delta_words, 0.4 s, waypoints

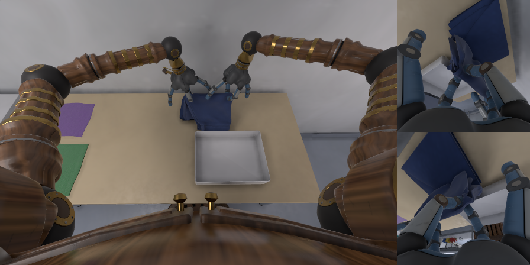R 158 672 571, -18 98 -12, 23 -8 -97, 3, tips 0 -13 178, 115 0 177, 0 10 174, -116 0 177. L -44 671 566, 22 98 -2, -20 7 98, 3, tips 0 10 176, 115 0 177, 0 -12 176, -115 0 177. Base. Camera 1703, 0 89 46, 100 0 0

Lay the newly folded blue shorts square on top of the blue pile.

R left 20 down 7 away 17 tipaway 0 close 3t500527481i500500500m500468476r500500500 L left 21 down 7 away 17 close 3t500477483i500500500m500534473 B500500500
